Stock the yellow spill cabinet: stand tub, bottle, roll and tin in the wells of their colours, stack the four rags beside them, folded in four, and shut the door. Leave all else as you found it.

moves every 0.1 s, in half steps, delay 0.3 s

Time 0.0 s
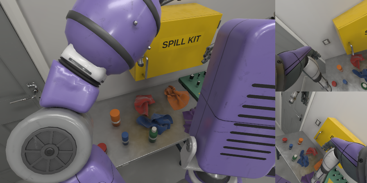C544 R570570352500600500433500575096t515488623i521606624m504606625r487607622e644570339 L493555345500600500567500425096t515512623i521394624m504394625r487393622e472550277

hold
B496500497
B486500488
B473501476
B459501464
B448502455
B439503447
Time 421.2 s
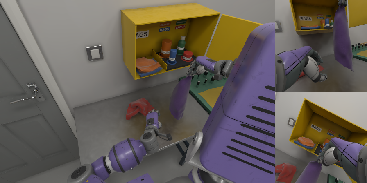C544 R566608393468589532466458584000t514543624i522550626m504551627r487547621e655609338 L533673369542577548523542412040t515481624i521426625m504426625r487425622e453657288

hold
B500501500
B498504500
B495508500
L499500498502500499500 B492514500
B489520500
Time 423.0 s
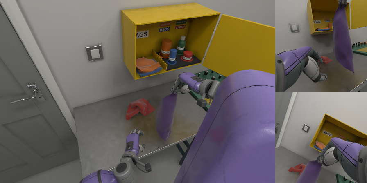C544 R538608359468589532465458584000t514543624i522550626m504551627r487547621e628609305 L506673335542577548523543412040t515481624i521426625m504426625r487425622e426657253

B488520500
B491515500
B495510500
hold
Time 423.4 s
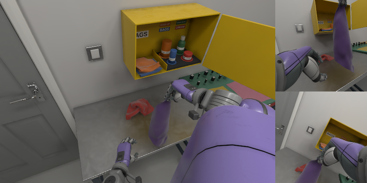C544 R531608350468589532465458584000t514543624i522550626m504551627r487547621e620609295 L498673326542577548523543412040t515481624i521426625m504426625r487425622e418657244

hold
hold
hold
hold
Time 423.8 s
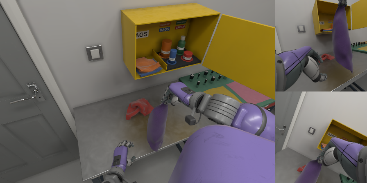C544 R529608348468589532465458584000t514543624i522550626m504551627r487547621e618609293 L496673324542577548523543412040t515481624i521426625m504426625r487425622e416657242

hold
hold
hold
hold
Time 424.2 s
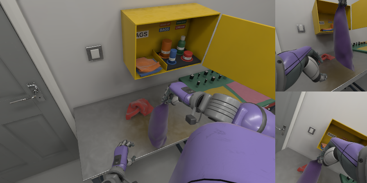C544 R529608348468589532465458584000t514543624i522550626m504551627r487547621e619609293 L497673324542577548523543412040t515481624i521426625m504426625r487425622e417657242

hold
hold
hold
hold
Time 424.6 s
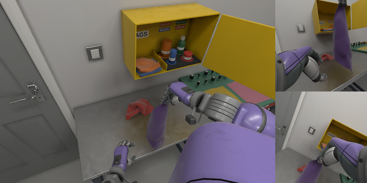C544 R529608348468589532465458584000t514543624i522550626m504551627r487547621e619609293 L497673324542577548523543412040t515481624i521426625m504426625r487425622e417657242

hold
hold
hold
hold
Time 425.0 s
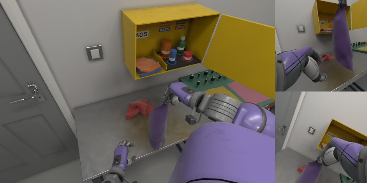C544 R529608348468589532465458584000t514543624i522550626m504551627r487547621e619609293 L497673324542577548523542412040t515481624i521426625m504426625r487425622e417657242

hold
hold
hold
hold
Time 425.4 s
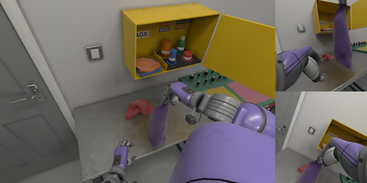C544 R529608348468589532465458584000t514543624i522550626m504551627r487547621e619609293 L497673324542577548523542412040t515481624i521426625m504426625r487425622e417657242

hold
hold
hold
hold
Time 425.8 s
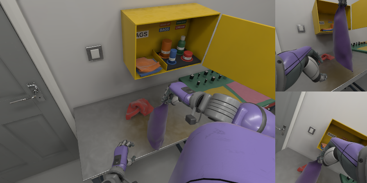C544 R529608348468589532465458584000t514543624i522550626m504551627r487547621e619609293 L497673324542577548523542412040t515481624i521426625m504426625r487425622e417657242

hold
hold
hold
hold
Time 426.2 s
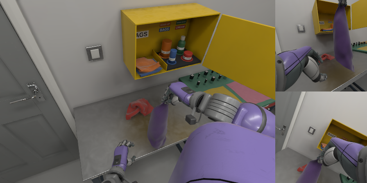C544 R529608348468589532465458584000t514543624i522550626m504551627r487547621e619609293 L497673324542577548523542412040t515481624i521426625m504426625r487425622e417657242

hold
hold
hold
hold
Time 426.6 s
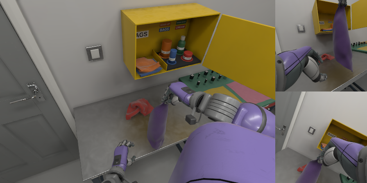C544 R529608348468589532465458584000t514543624i522550626m504551627r487547621e619609293 L497673324542577548523542412040t515481624i521426625m504426625r487425622e417657242

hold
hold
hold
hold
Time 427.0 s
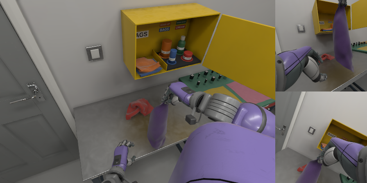C544 R529608348468589532465458584000t514543624i522550626m504551627r487547621e619609293 L497673324542577548523542412040t515481624i521426625m504426625r487425622e417657242

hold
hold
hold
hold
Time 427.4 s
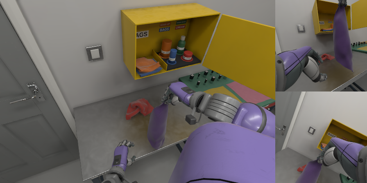C544 R529608348468589532465458584000t514543624i522550626m504551627r487547621e619609293 L497673324542577548523542412040t515481624i521426625m504426625r487425622e417657242

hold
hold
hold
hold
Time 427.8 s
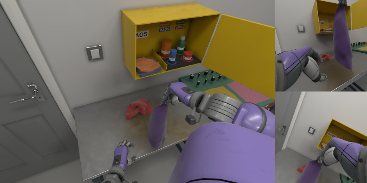C544 R529608348468589532465458584000t514543624i522550626m504551627r487547621e619609293 L497673324542577548523542412040t515481624i521426625m504426625r487425622e417657242

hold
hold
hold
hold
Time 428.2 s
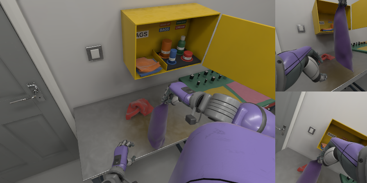C544 R529608348468589532465458584000t514543624i522550626m504551627r487547621e619609293 L497673324542577548523542412040t515481624i521426625m504426625r487425622e417657242

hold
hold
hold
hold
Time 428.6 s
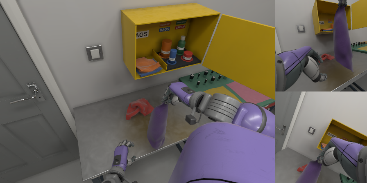C544 R529608348468589532465458584000t514543624i522550626m504551627r487547621e619609293 L497673324542577548523542412040t515481624i521426625m504426625r487425622e417657242

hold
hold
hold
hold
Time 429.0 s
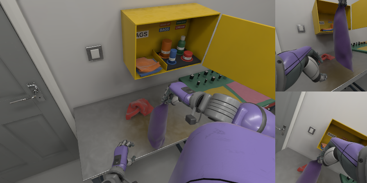C544 R529608348468589532465458584000t514543624i522550626m504551627r487547621e619609293 L497673324542577548523542412040t515481624i521426625m504426625r487425622e417657242

R492500498500486500500 L480500499497504492500
R482500495500472500500 L459498496494510484500
R477500494500464500500 L446496495492512481500
R477500494500462500500 L446496495492512481500
R478500496500462500500 L449498496494512480500
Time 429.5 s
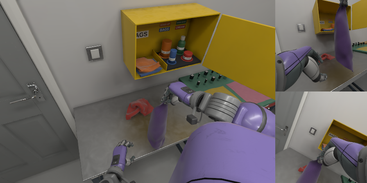C544 R528608347466589529458458580000t514543624i522550626m504551627r487547621e619610292 L493673323547576545522540411040t515481624i521426625m504426625r487425622e413655239

R478500496500464500500 L450498497494512480500
R477500494499464503500 L447498497491512480500
R477498494499464503500 L449498496491512480500e464446476
R477500494500462500500 L449498496491512480500e468444481
